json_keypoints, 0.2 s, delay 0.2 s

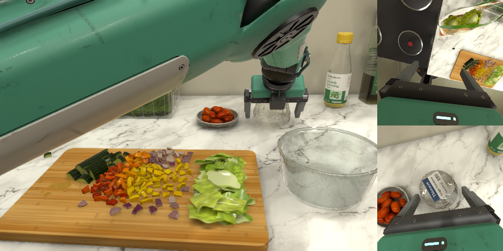R 718 -719 25, 56 -8 -83, -11 -99 2, 110. L 567 -111 298, 0 0 -100, 0 -100 0, 110. Camera 3 -545 326, 91 5 -42, 3 -100 -5
{"right": {"points": [651.1, -710.2, 124.6, 725.1, -654.7, 24.3, 710.8, -783.9, 26.5]}, "left": {"points": [567.3, -111.1, 418.5, 567.0, -175.9, 298.3, 567.0, -45.9, 298.6]}}

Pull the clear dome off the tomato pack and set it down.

{"right": {"points": [625.5, -707.4, 187.2, 699.4, -651.9, 86.9, 685.0, -781.1, 89.0]}, "left": {"points": [567.3, -111.2, 418.3, 567.0, -175.9, 298.2, 567.0, -45.9, 298.5]}}
